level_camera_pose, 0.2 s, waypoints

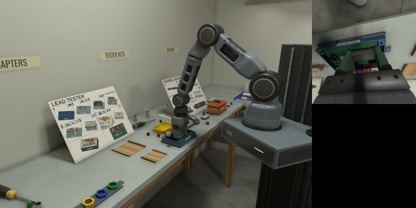R 125 491 1128, -1 100 0, -58 0 -81, 55. Base. Camera 540, 0 28 96, 100 1 0
R531623532499600500442500419055 B500500500

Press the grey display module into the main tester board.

R531626532499600500442500419045
